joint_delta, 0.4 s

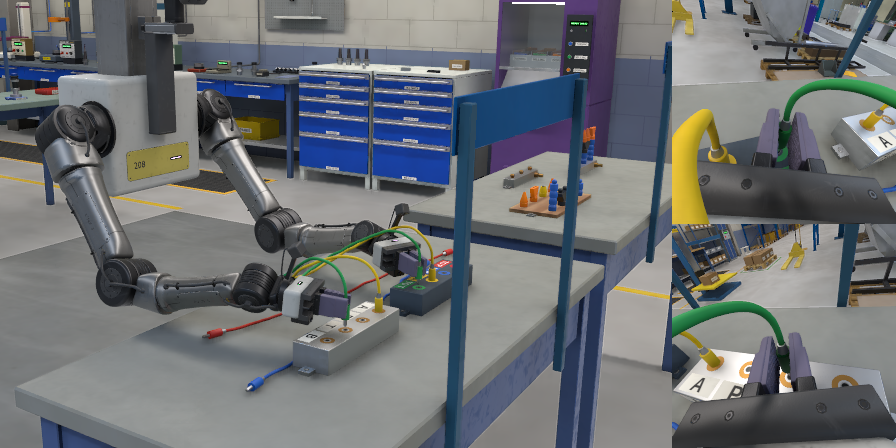R joints 35 10 -10 70 47 -22 148, 762 -208 918, 94 31 -11, 32 -95 -1, 14. L joints 36 0 -13 68 38 -23 149, 759 95 917, 91 -40 -12, -40 -92 0, 14. Torso joints 323. Base. Camera 1564 -1448 1460, -53 81 -25, 83 55 1

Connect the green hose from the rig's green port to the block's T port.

R500501498497504503497486 L502501497495509506498486 B500500500
